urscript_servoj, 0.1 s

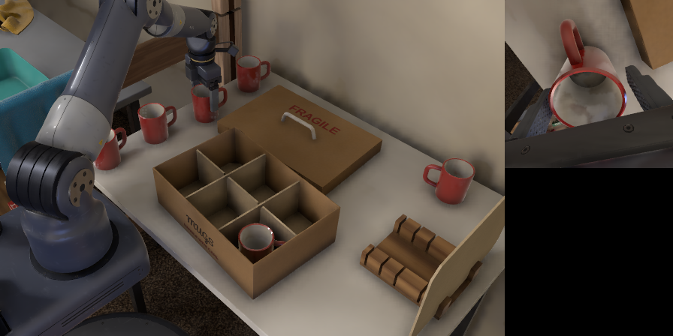R joints -26 66 53 0 62 35, 602 262 64, 0 0 -100, -17 -99 0, 86. Torso joints 482. Base. Camera -147 -693 914, 51 53 -68, 72 -70 0
servoj([-0.4477, 1.1466, 0.9193, 0.0045, 1.0762, 0.6171])
rq_move(56)
set_torso([0.482])
set_base([0.000, 0.000, 0.0000])

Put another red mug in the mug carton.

servoj([-0.4477, 1.1472, 0.9183, 0.0039, 1.0781, 0.6175])
rq_move(149)
